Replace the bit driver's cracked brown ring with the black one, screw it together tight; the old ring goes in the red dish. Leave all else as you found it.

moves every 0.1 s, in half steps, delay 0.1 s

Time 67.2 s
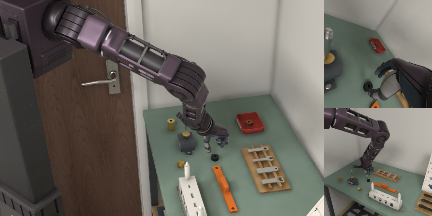C535 R532779598501600500581500558037t512514605i520565605m506564605r492534555l482533550e506681546

R497500501
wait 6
R501498503
hold
R499500502
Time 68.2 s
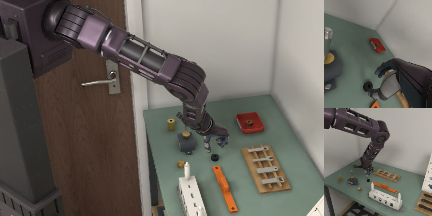C535 R532779598500600499582500558037t512514605i520565605m506564605r492534555l482533550e506681546

hold
hold
R498514499
R497528496t501506500i500495500m500495500
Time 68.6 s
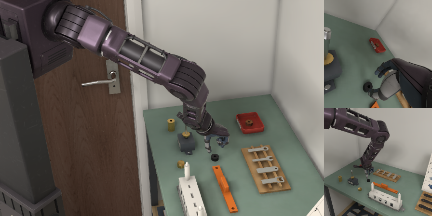C535 R532779598501600499582500558037t512514605i520565605m506564605r492534555l482533550e506681546

R495534496
R497532496i500494500m500495500
R497526501t500505500i500494500m500495500
R497518501t500504500i500494500m500495500
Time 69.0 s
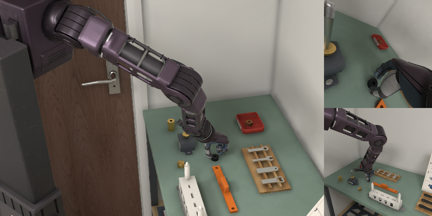C535 R532787598500600499582500558027t513520605i520559606m506559605r492534555l482533550e504686548

Rt500504500i500494500m500495500
R500502500t500499500i500494500m500499500
Rt500504499i500498499m500498499
R497500501t501511497i499497498m499496498r500500498l500500499
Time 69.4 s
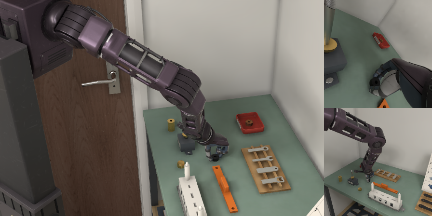C535 R532788598501600499582500558022t513520605i520553606m506556606r492534555l482533550e503688549

Rt501517495i499496498m499493497l501500498
Ri499494498r500500497
R497496501i499493498l501500498
R496478503m500492497r500500498l500500498
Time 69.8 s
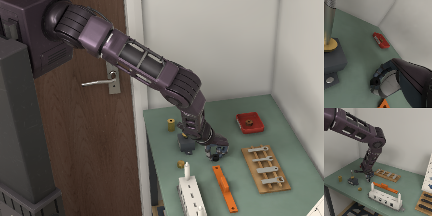C535 R532789598500600499582500558019t513523604i520554605m505555605r492534553l483533548e503688549

R495456506r500500498l500500498e515464487
R485440513r500500498l500500498e518454484
R472432522500498500500e516454481
R458430533r500500498l500501498e512460484
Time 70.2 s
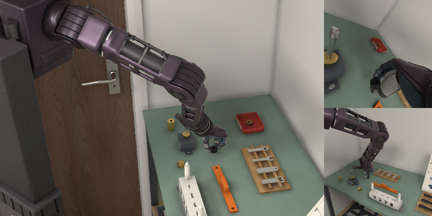C535 R530779599501600499581500558019t513523604i520554605m505555605r492534551l482533546e505682547

R448432540500498500500e511466492
R443436546500498500500
R441440550r500501498l500501499
R442446548499498502500
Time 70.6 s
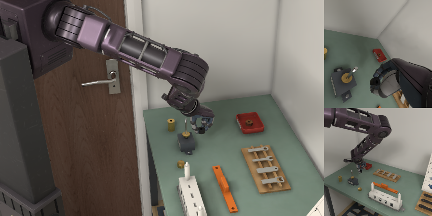C535 R519765608501600500581499559019t513523604i520554605m505555605r492534549l482534544e508675545

R447454543
R460474534502498501500
R475494521r499501499l500501499
R486502511500498500500
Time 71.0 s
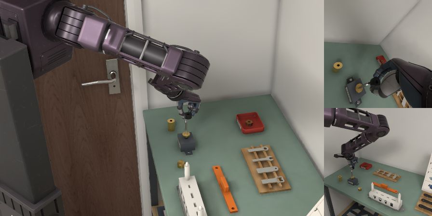C535 R509757616500600500580500560019t513523604i520554605m505555605r492535548l482535544e509675548

hold
R497500501
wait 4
R497502501
R496506500
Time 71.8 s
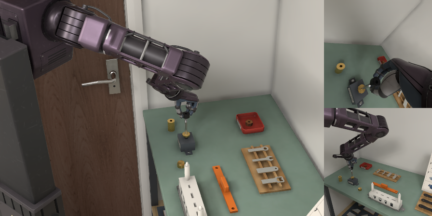C535 R508757617500600500580500561019t513523604i520554605m505555605r491536547l482536543e509676550

R496510500
R496510500
R497510501
R499510502
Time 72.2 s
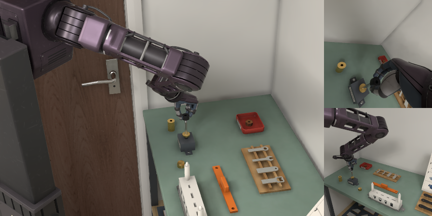C535 R508759617500600500580500561019t513523604i520554605m505555605r491536547l482536543e508677550

R499508502
hold
hold
hold
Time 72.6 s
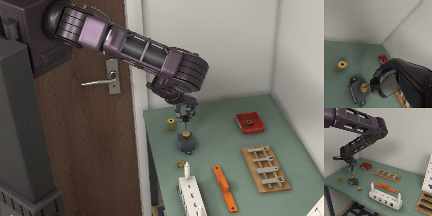C535 R508761617500600500580500561019t513523604i520554605m505555605r491536547l482536543e508678551

R498522499
R498544499e496520518
R497554501
R499554502
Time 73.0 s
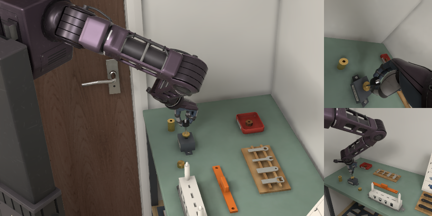C535 R508767617500600500580500561019t513523604i520554605m505555605r491536547l482536543e508680552

R497544501
R497528501
R497512501
Rt500510498i499495499m500494498
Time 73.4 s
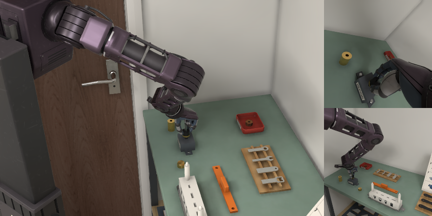C535 R508775617500600500580500561019t513523604i520554605m505555605r491536547l482536543e506685556

R497498501t500504499i500498499m500498499
R498498499500498500500t500499500i500501500m500501500
Rt500497500i500504500m500503500
Rt500496500i500505500m500505500
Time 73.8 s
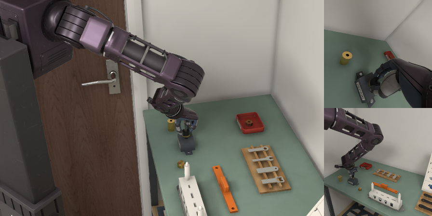C535 R508775617500600500579500561022t513522604i520555605m505556605r491536547l482536543e506686556

hold
Ri500503500r500500501l500500501
R499494502t500495500i500506500m500505500r500499503l500499502
R497472501m500504500l501498505
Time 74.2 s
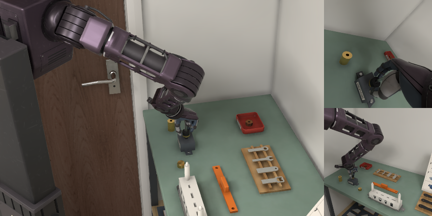C535 R508775617500600500579500561029t513518604i520560605m505561605r491536547l481536543e506685556

R497448501r500499505l500499503
R497430501l501499504
R496426503r500500503l501499503e514456480
R491446514e511470496
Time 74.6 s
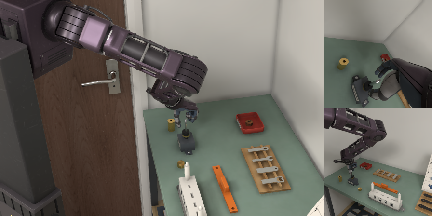C535 R508764617500600500579500561038t512514604i520564605m505565605r491534552l482534548e507680552

R485476528r500500502l500500501e505496518
R474506552l500500501e500522547
R463528573500498500500e495540573
R458544584e484552585
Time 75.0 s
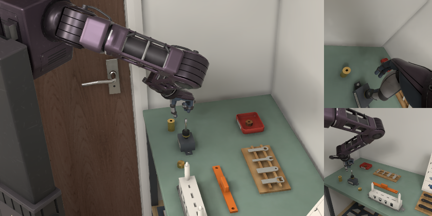C535 R504761624500600500579500561038t512514604i520565605m505565605r491534555l482533550e509679556

R458550580r500499501e477552582
R468546558e477540562
R479538535
R490522513
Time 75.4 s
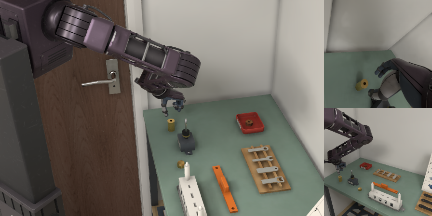C535 R497771639500600500579500562038t513514604i520565605m505565605r491534556l482533550e505689573

hold
R497498501
hold
hold
hold
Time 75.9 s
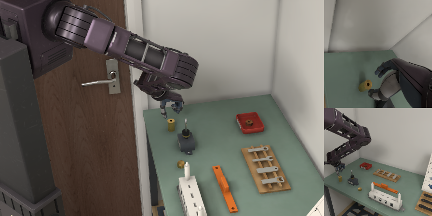C535 R496772640500600500579500562038t513514604i520565605m505565605r491533556l482533550e503691575

hold
R499518502
R497538505t500505500i500496500m500495500
R496546505
R496542503i500496500m500495500
